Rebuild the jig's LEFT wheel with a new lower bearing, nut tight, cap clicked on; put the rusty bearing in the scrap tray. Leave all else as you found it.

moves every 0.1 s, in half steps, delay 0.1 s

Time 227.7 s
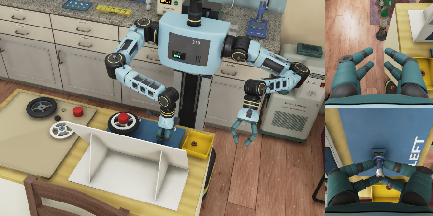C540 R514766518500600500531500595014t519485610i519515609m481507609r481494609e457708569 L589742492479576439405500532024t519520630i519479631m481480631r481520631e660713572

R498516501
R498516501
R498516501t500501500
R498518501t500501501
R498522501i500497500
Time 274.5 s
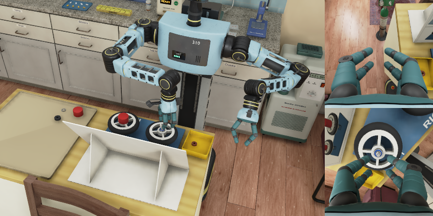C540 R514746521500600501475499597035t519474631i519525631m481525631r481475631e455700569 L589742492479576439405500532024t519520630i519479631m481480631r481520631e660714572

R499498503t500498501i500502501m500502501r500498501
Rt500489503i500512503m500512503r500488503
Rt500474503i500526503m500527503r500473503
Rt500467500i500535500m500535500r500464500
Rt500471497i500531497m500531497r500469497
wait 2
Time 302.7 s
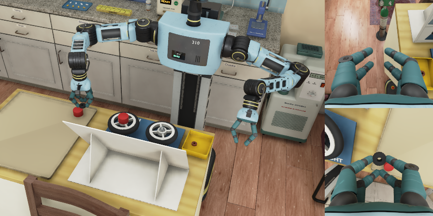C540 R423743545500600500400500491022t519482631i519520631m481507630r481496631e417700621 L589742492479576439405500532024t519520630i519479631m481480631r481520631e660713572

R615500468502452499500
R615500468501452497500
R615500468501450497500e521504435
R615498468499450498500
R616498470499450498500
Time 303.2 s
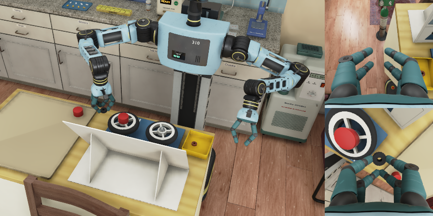C540 R446743539500600501409500458022t519482631i519520631m481507630r481496631e420702609 L589742492479576439405500532024t519520630i519479631m481480631r481520631e660713572

R616498470499450498500
R616498470499450498500
R615500468499450498500
R613500469500452500500
R613500469500452500500
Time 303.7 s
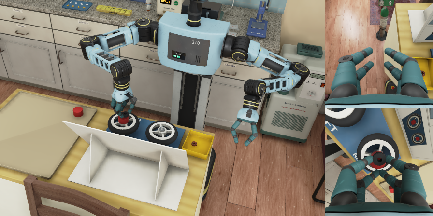C540 R469743532500600501429500430022t519482631i519520631m481507630r481496631e427702594 L589742492479576439405500532024t519520630i519479631m481480631r481520631e660714572

R613502469499452498500
R613506469499450498500
R611510470499450498500
R602512474499454498500
R589514477497460499500
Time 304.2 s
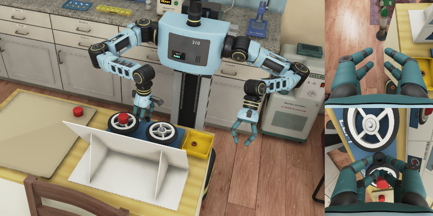C540 R491744525500600501456501410022t519482631i519520631m481507630r481496631e440703579 L589742492479576439405500532024t519520630i519479631m481480631r481520631e660714572

R568512483497470499500
R547508489497480499500
R526504496499488498500
hold
hold
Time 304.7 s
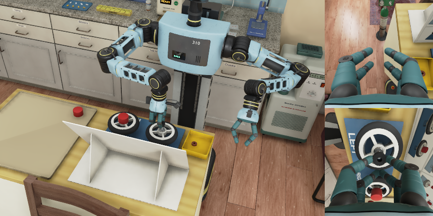C540 R505746521500600500476500403022t519482631i519520631m481507630r481496631e449703572 L589742492479576439405500532024t519520630i519479631m481480631r481520631e660714572

hold
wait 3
R495500503
hold
hold
R498498504
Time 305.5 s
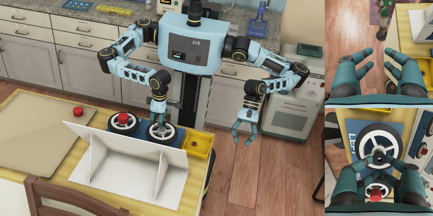C540 R505746521500600500477500403022t519482631i519520631m481507630r481496631e449703572 L589742492479576439405500532024t519520630i519479631m481480631r481520631e660714572

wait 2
R500500504
R502504503
R503508505
R500510504
R500512504
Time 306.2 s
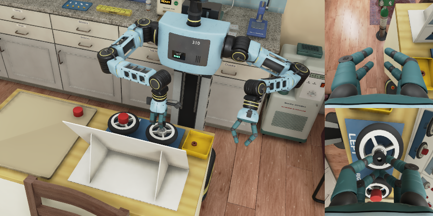C540 R505747521500600500477500403022t519482631i519520631m481507630r481496631e449703572 L589742492479576439405500532024t519520630i519479631m481480631r481520631e660714572

R499514503
R499514503t500512496i500478491
R499512503
R498510504
R498508504
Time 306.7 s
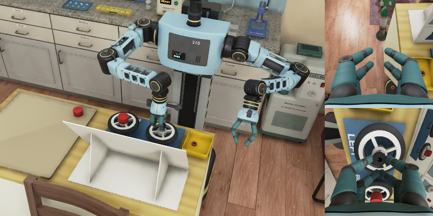C540 R505750521500600500477500403022t519482631i519520631m481507630r481496631e449705573 L589742492479576439405500532024t519520630i519479631m481480631r481520631e660714572

R499508503
R499508503
R499508503
R499498503
hold
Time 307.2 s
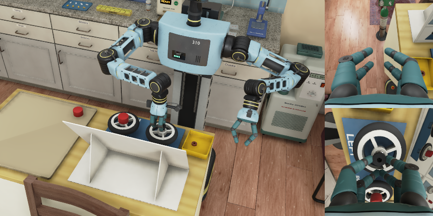C540 R505751521500600500477500403022t519482631i519520631m481507630r481496631e449705573 L589742492479576439405500532024t519520630i519479631m481480631r481520631e660714572

hold
hold
hold
hold
R500500507500524500500
R502502511500552500500
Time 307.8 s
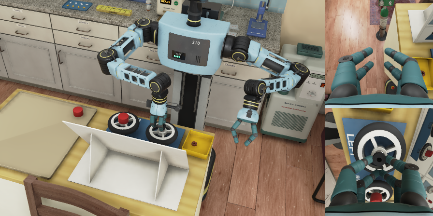C540 R505751521500600500476500403022t519482631i519520631m481507630r481496631e449705573 L589742492479576439405500532024t519520630i519479631m481480631r481520631e660714572

R507502515500588500500
R511502517500616500500
R515502516500634500500
R519502514500644500500
R521502511501646502500
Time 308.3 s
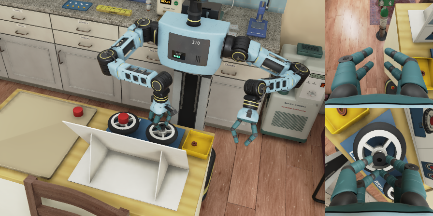C540 R507751524500600500421500438022t519482631i519520631m481507630r481496631e449706573 L589742492479576439405500532024t519520630i519479631m481480631r481520631e660714572

R523502507500648500500
R523502502500648500500
R522502498500648500500e518502491
R519502493500646500500e522494486
R517502489500646500500
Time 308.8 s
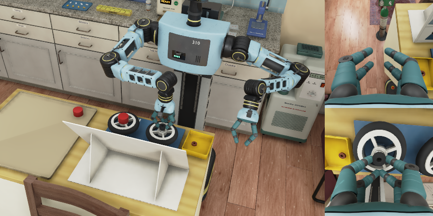C540 R512751524500600500406500533022t519482631i519520631m481507630r481496631e452708572 L589742492479576439405500532024t519520630i519479631m481480631r481520631e660714572

R515502486500648500500
R510502482499648498500
R507502481499648498500
R502502480500648500500
R497502481500648500500
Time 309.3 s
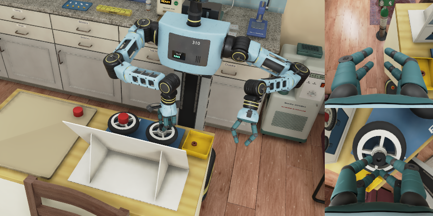C540 R514751521500600500477500597022t519482631i519520631m481507630r481496631e456708569 L589742492479576439405500532024t519520630i519479631m481480631r481520631e660714572

R494502480500648500500
R488502481500648500500e507494496
R485502484498648501500
R481502488498648501500
R477502491497648499500
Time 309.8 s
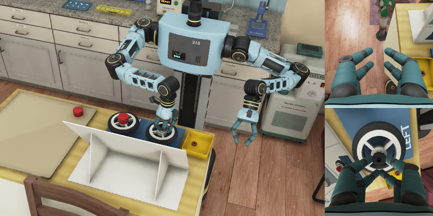C540 R513751517499600501570500572022t519482631i519520631m481507630r481496631e458708569 L589742492479576439405500532024t519520630i519479631m481480631r481520631e660714572

R476502496499648498500
R476502499499644498500
R479502504500628500500
R482502505500604500500
R487502506500568500500
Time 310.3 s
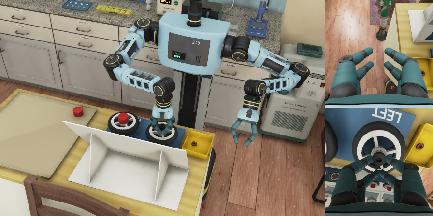C540 R509751516500600500599500485022t519482631i519520631m481507630r481496631e457710570 L589742492479576439405500532024t519520630i519479631m481480631r481520631e660714572

hold
hold
hold
hold
hold
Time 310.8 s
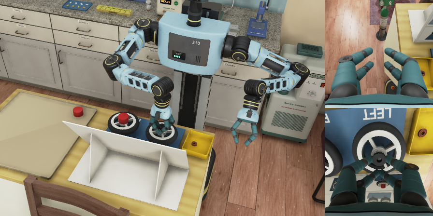C540 R508751516500600500593500463022t519482631i519520631m481507630r481496631e456711570 L589742492479576439405500532024t519520630i519479631m481480631r481520631e660714572

Rt500506498i500489496m500491496r500509495
R499502503498496501500t500501500i500501500m500499500r500499500
R503502501498476501500t500498500i500502500m500502500r500498500
R509502499500448500500t500496500i500504500m500504500r500496500
R516500499500412500500t500490500i500509500m500515500r500486500
R520500502500382500500t500489500i500509500m500516500r500482500
R520498506500362500500t500495500i500504500
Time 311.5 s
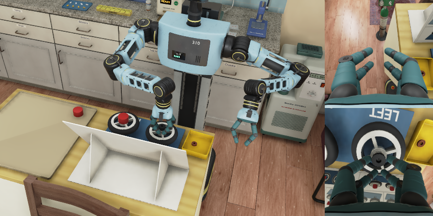C540 R509751516500600500600500493036t519475631i519526631m481515631r481487631e457710570 L589742492479576439405500532024t519520630i519479631m481480631r481520631e660714572

R520498509500354500500t500502500i500497500
R519498514500352500500r500496500
R516500518500350500500
R511500521500350500500m500501500r500499500
R508498524500350500500
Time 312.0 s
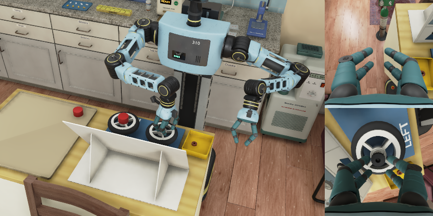C540 R513751517499600500560500580035t519474631i519526631m481525631r481476631e458707569 L589742492479576439405500532024t519520630i519479631m481480631r481520631e660714572

R503498524500350500500
R499498524502350499500
R494498525502350499500
R492498524500350500500
R485500521500350500500
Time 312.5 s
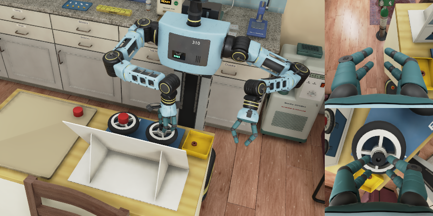C540 R514751522500600500463500593035t519474631i519525631m481525631r481475631e455705569 L589742492479576439405500532024t519520630i519479631m481480631r481520631e660714572

R484500520500350500500
R479500516502350499500
R478500509500350500500
R475498506500350500500
R477498501500350500500
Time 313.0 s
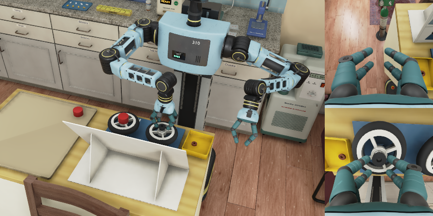C540 R510751524500600500401500516035t519474631i519525631m481525631r481475631e451703571 L589742492479576439405500532024t519520630i519479631m481480631r481520631e660714572

R477498498500350500500
R479500492500350500500
R481500488500350500500
R483498485500350500500
R487498482500350500500
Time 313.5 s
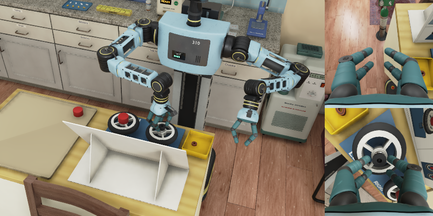C540 R506751523500600500435500424035t519474631i519525631m481525631r481475631e448702573 L589742492479576439405500532024t519520630i519479631m481480631r481520631e660714572

R493498481500350500500
R497500481500350500500
R503500482500354500500
R504500483500370500500
R504498488500394500500
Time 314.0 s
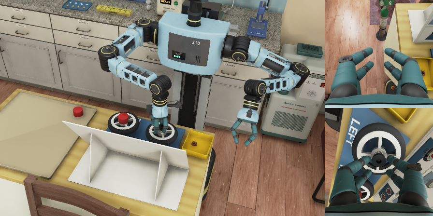C540 R506751519500600500531500405035t519474631i519525631m481525631r481475631e450700572 L589742492479576439405500532024t519520630i519479631m481480631r481520631e660714572

R503498493500430500500
hold
hold
hold
hold
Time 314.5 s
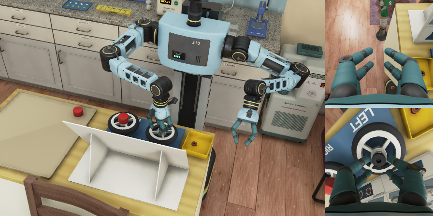C540 R506751517500600500565500424035t519474631i519525631m481525631r481475631e452700571 L589742492479576439405500532024t519520630i519479631m481480631r481520631e660714572

hold
Rt500510500i500490500m500490500r500505500
hold
Rt500505500i500495500m500495500r500505500
R499498503498504501500t500499500i500501500m500496500r500505500
R497500507498526501500r500505500
R495500510500554500500t500509497i500488496m500491497r500509497
